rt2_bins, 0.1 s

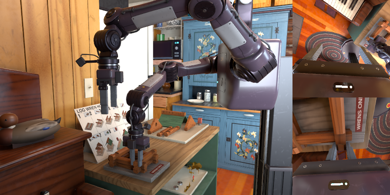R 500 75 68, 0 0 -100, -91 42 0, 26. L 553 309 361, 0 0 -100, 0 -100 0, 110. Base. Camera 367 1043 499, 9 -99 -14, -100 -9 -1

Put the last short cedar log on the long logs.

0 128 128 128 128 128 128 162 128 128 128 128 128 128 0 128 128 128
